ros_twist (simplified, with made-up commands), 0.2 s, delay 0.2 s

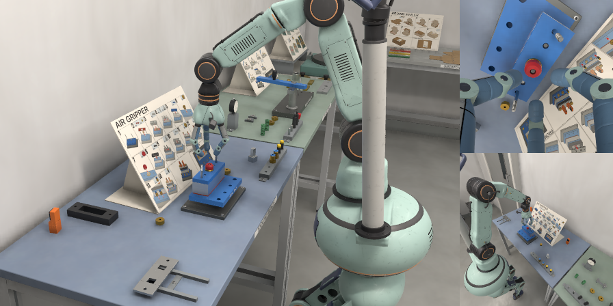R 400 78 171, 0 0 -100, 100 -1 0, 36, tips 0 -25 146, 23 13 147, -23 13 147. Base. Camera -101 1334 768, 30 -86 -41, -94 -34 3

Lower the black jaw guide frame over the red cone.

twist: {linear: {x: 0.000, y: 0.000, z: 0.000}, angular: {x: 0.00, y: 0.00, z: 0.00}}
gripper: {position: 0.035}
thumb: {thumb_x: 0.000, thumb_y: 0.000, thumb_z: 0.000}
index: {index_x: 0.000, index_y: 0.000, index_z: 0.000}
middle: {middle_x: 0.000, middle_y: 0.000, middle_z: 0.000}
cmd_vel: {linear: {x: 0.209, y: 0.097}, angular: {z: 0.00}}
